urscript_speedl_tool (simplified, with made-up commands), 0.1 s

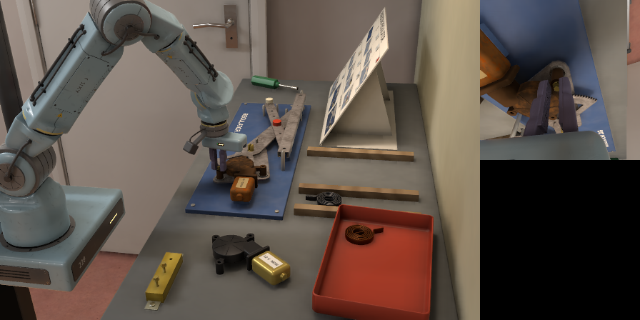R -85 672 1295, 0 100 0, -92 0 39, 12. Base. Camera 727, -2 46 89, 100 4 0

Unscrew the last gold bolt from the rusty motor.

speedl(in_tool([-0.009, 0.014, 0.000, -0.01, 0.00, 1.95]), a=5)
rq_move(173)
set_base([0.000, 0.000, 0.00])
